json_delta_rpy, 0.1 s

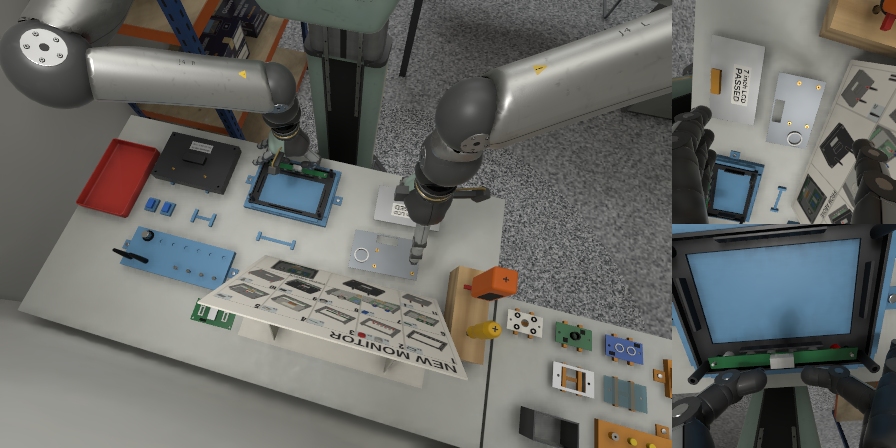R 252 -42 52, -2 0 -100, 0 -100 0, 28, tips 0 -24 129, 23 99 133, 0 22 130, -23 102 130. L 383 261 186, -1 1 -100, 98 19 -1, 126, tips 0 76 145, 23 -74 147, 0 -74 147, -23 -74 147. Base. Camera 642 184 789, -33 -11 -94, -26 97 -2

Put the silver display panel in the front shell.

{"right": {"position": {"x": 0.2, "y": -0.1, "z": 4.3}}}
